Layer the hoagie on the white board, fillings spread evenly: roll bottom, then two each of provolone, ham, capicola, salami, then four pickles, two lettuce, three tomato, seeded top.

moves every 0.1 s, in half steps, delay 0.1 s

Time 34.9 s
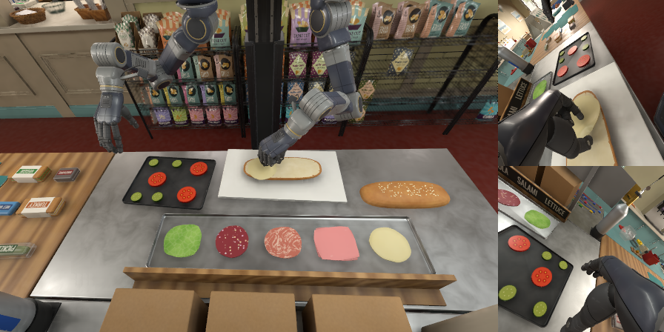C548 R399616388500600500489500401096t515488623i521606624m504606625r487607622l472604602e400610477 L514642382500600500597500522018t515476624i515430625m506456574r490460566l478461559e585627435

hold
hold
L502500501
hold
L503500502
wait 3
L503480499500492500500t500503500i500498500
L510460494500482500500
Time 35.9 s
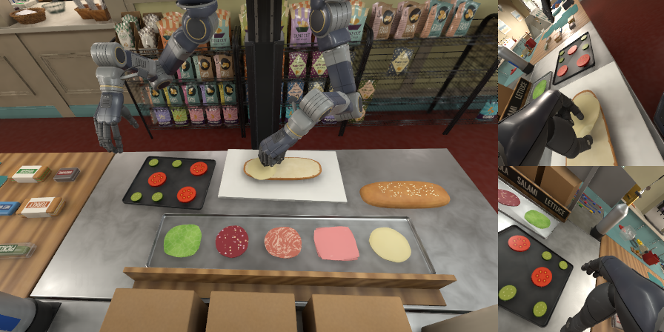C548 R399616388500600500489500401096t515488623i521606624m504606625r487607622l472604602e400610477 L514641382500600500597500525018t515476624i515430625m506456574r490460566l478461559e585627435

L528454479500476500500
L548460465500470500500
L566476450500468500500e524488495
L578492441500468500500e524490502
L583498437500468500500e521492503
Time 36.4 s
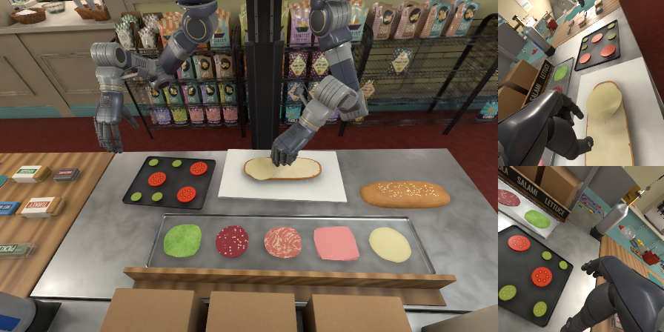C548 R399616388500600500489500401096t515488623i521606624m504606625r487607622l472604602e400610477 L525633373500600500588500547021t515479624i515428625m506456574r490460566l478461559e588624433

L583498437500468500500e519492499
L582498439498468499500e518490497
L582500439498468499500e517488494
L583500437500468500500e517486491
L581498436500468500500e517482487
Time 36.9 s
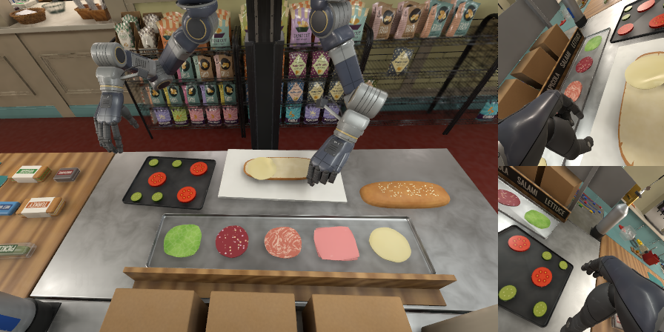C548 R399616388500600500489500401096t515488623i521606624m504606625r487607622l472604602e400610477 L548633355500600500570500572021t515479624i515428625m506456574r490460566l478461559e594622432

L580498438498468499500
L582500439498468499500
L582500439498468499500
L580498438498468499500
L580500438498468499500
